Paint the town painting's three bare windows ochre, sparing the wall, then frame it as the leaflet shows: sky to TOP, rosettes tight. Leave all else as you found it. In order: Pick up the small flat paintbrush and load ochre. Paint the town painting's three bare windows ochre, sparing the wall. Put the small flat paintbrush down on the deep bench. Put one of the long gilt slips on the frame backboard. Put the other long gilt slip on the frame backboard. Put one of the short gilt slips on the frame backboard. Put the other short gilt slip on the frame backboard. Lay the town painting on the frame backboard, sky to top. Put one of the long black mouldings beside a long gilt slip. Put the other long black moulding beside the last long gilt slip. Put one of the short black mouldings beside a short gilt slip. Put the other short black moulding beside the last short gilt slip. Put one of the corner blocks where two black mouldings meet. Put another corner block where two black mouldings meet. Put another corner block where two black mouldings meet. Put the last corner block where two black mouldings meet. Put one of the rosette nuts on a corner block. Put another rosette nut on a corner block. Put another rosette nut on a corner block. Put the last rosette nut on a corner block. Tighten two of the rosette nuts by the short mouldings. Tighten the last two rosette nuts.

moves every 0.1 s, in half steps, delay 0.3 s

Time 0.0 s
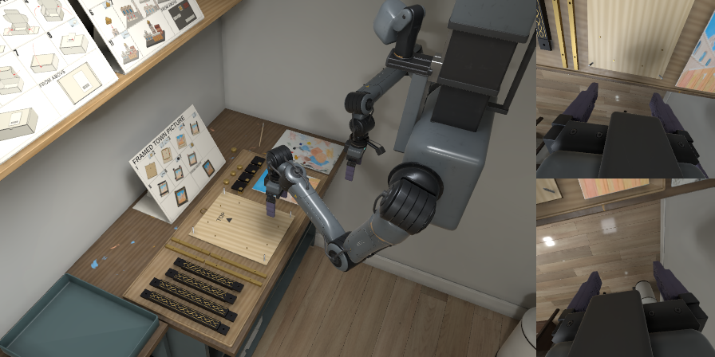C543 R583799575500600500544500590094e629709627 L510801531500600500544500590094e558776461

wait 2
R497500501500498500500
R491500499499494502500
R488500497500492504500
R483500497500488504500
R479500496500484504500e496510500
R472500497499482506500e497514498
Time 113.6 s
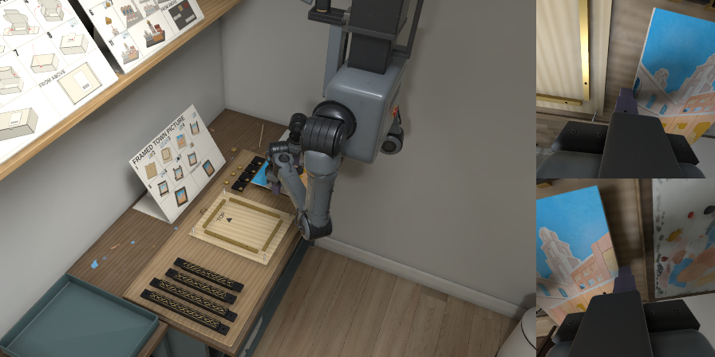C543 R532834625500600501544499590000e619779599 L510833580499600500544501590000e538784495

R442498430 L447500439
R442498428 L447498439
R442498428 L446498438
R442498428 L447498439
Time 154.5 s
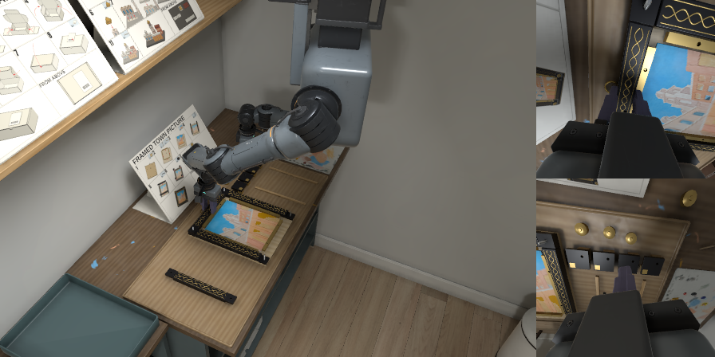C543 R482826627500600500516500599000e565760594 L445842564500600501590500456029e467731506

hold
hold
hold
L500472500e482486487
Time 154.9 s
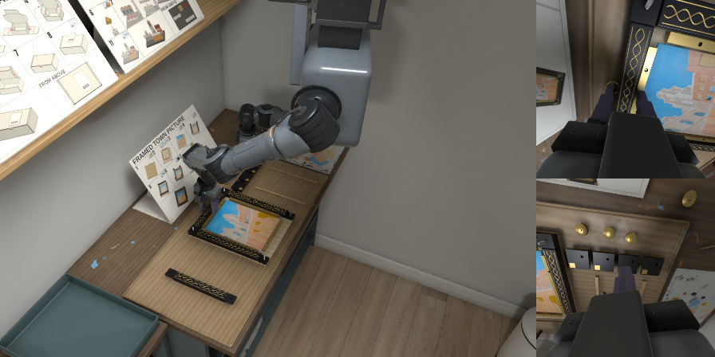C543 R481826627500600500516500599000e565760594 L445842564500600500590500456042e467731506

L500448496500498500504e469478469
L497450480500490500500
L499464464500482498500
L500482450500474498500
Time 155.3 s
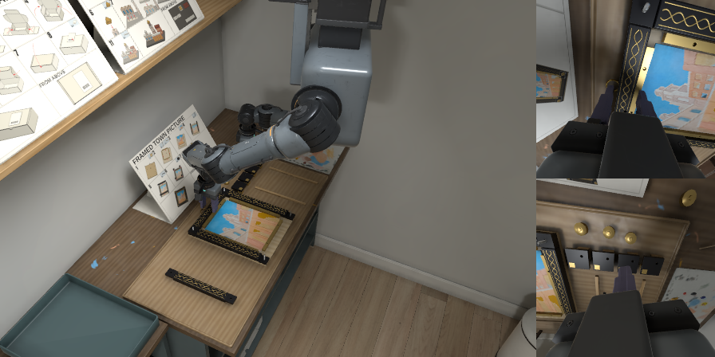C543 R482826627500600500516500599000e565760594 L445837564499600500590501456042e466730505

L496494440500468500500
L497502434500464500500
L497504432500464500500
L495502432500464500500
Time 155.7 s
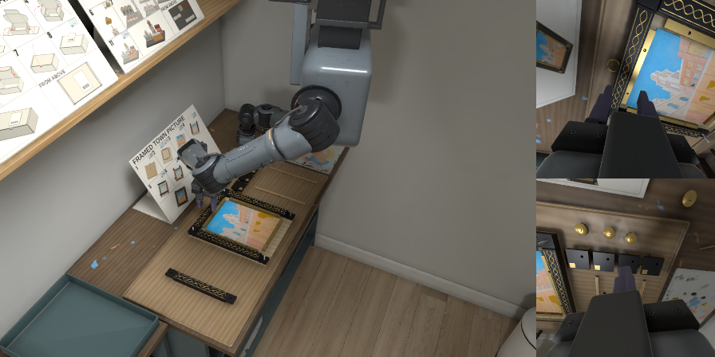C543 R481826627500600500516500599000e565760594 L444831554499600500597501475046e460729489

L495502434500464498500
L497502434500464498500
L497502432500464500500
L497502432500464500500
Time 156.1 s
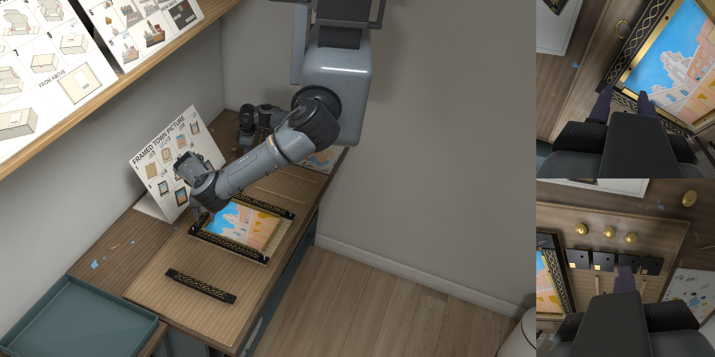C543 R481826627500600500516500599000e565760594 L443831539500600500600500503046e462731473

L495502432500464500500e510496442
L495502434500464500500
L495502434500466500500
L497502432500466500500
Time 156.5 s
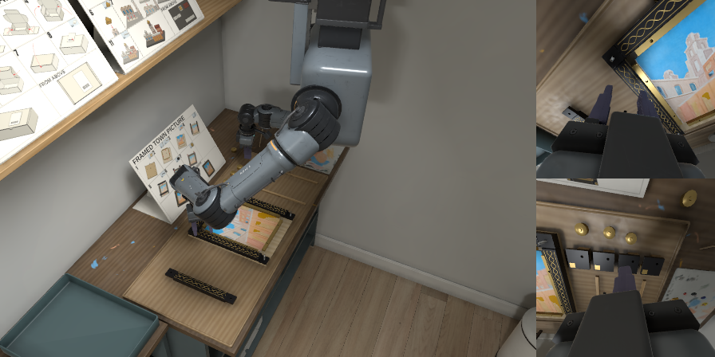C543 R482826627500600500516500599000e565760594 L443832525500600500596500527046e464732463

L497502432500464500500
L495502434500464500500
L497502434500464500500
L497502434500464500500
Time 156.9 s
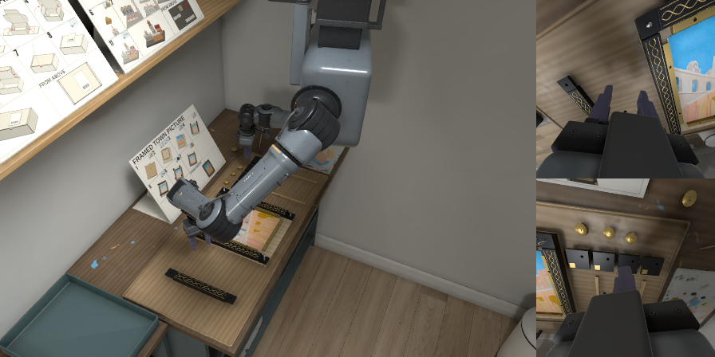C543 R482826627500600500516500599000e565760593 L442832508500600500583500555046e469731447

L497502432500464500500
L495502434500464500500
L495502434500466500500
L496502438500468500500e515482465
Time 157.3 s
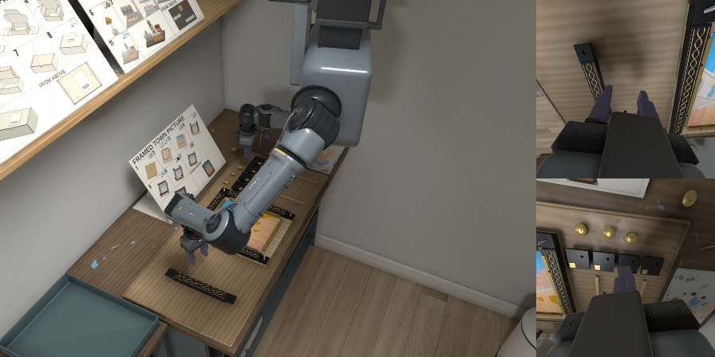C543 R482826627500600500516500599000e565760593 L441832495500600500567500574046e474729439

L496500448500472500500
L497500470500484500500
L500500490
hold
